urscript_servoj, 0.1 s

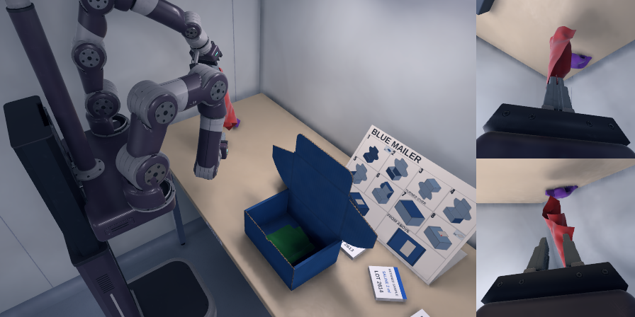R joints -12 23 59 112 -39 -89 -9, 382 23 192, 60 77 -21, -79 62 0, 30. L joints -12 2 9 112 -23 37 57, 462 159 365, 41 15 -90, -48 87 -7, 2. Torso joints 805. Base. Camera -64 -870 951, 38 65 -66, 85 -53 -3
servoj([-0.2116, 0.4022, 1.0376, 1.9516, -0.6747, -1.5515, -0.1566]) # right
rq_move(174) # right
servoj([-0.2032, 0.0381, 0.1553, 1.9570, -0.3961, 0.6390, 0.9992]) # left
rq_move(250) # left
set_torso([0.805])
set_base([0.000, 0.000, 0.0000])

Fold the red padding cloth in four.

rq_move(255) # left
